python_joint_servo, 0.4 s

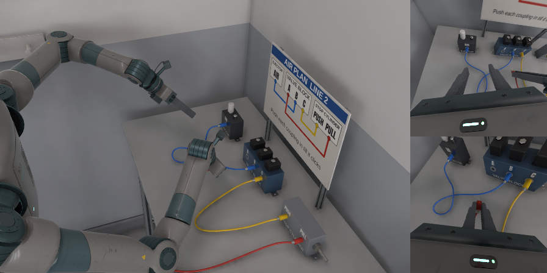R joints 47 -2 -45 82 -146 78 32, 715 154 81, 38 47 -80, 40 -86 -32, 14. L joints 81 66 -86 118 -128 61 74, 679 357 202, 66 -7 -75, 14 -97 21, 60. Torso joints 786. Base. Camera 299 -847 1118, 27 72 -64, 94 -34 1
right.servo_j([0.826, -0.030, -0.782, 1.428, -2.550, 1.365, 0.554])
right.gripper.move(0.014)
left.servo_j([1.418, 1.155, -1.500, 2.060, -2.232, 1.060, 1.284])
left.gripper.move(0.060)
torso.move(0.786)
base.move(0.000, 0.000, 0.000)

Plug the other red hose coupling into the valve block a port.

right.servo_j([0.922, -0.130, -0.877, 1.151, -2.698, 1.176, 0.933])
right.gripper.move(0.000)
